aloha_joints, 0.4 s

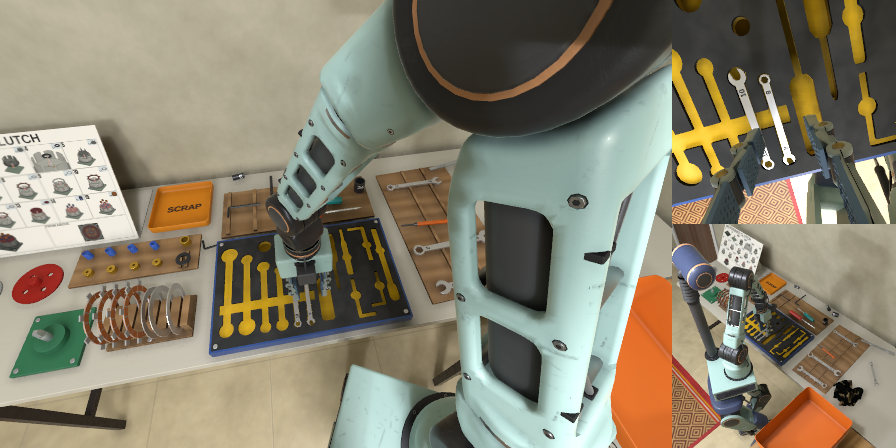R joints -44 22 12 130 -9 29 36, 239 294 78, 0 0 -100, 45 -89 0, 48. Torso joints 352. Base. Camera -9 157 680, 58 18 -80, 30 -96 0
[-0.768, 0.380, 0.205, 2.272, -0.158, 0.498, 0.627, 0.35, 0.352, 0.000, 0.000, 0.000]

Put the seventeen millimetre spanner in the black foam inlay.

[-0.619, 0.279, 0.130, 2.366, -0.072, 0.503, 0.644, 0.35, 0.352, 0.000, 0.000, 0.000]
